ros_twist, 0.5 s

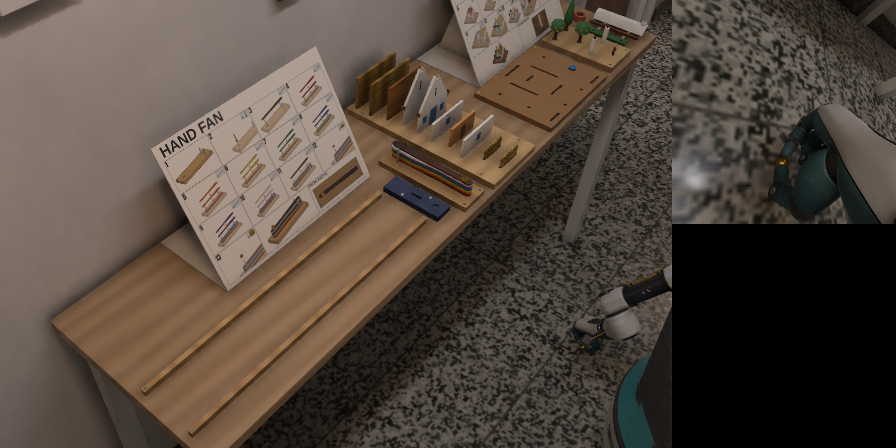R 254 -359 51, -7 9 -99, 40 -91 -11, 3, tips 18 32 106, 19 56 108, 7 45 64, -10 42 57, -22 41 52. Base. Camera 993 898 1866, -1 -70 -72, -100 2 0

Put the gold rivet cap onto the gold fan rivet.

twist: {linear: {x: 0.038, y: -0.004, z: 0.096}, angular: {x: -0.07, y: -0.06, z: -0.28}}
gripper: {position: 0.000}
thumb: {thumb_x: 0.000, thumb_y: 0.000, thumb_z: 0.000}
index: {index_x: 0.000, index_y: 0.000, index_z: 0.000}
middle: {middle_x: 0.000, middle_y: 0.000, middle_z: 0.000}
ring: {ring_x: 0.000, ring_y: 0.000, ring_z: 0.000}
little: {little_x: 0.000, little_y: 0.000, little_z: 0.000}
cmd_vel: {linear: {x: 0.000, y: 0.000}, angular: {z: 0.000}}
